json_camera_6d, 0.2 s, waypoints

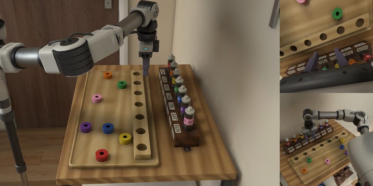R 24 -92 1217, -1 85 52, 10 -52 85, 48. Base. Camera 696, 2 -85 -53
{"arm": {"position": [0.024, -0.092, 1.217], "rotation": [-0.995, -0.057, 0.081, 0.099, -0.518, 0.850], "gripper": 0.048}, "base": [0.000, 0.000, 0.000]}

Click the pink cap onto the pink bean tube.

{"arm": {"position": [-0.027, -0.076, 1.216], "rotation": [-0.995, -0.064, 0.079, 0.101, -0.522, 0.847], "gripper": 0.051}, "base": [0.000, 0.000, 0.000]}
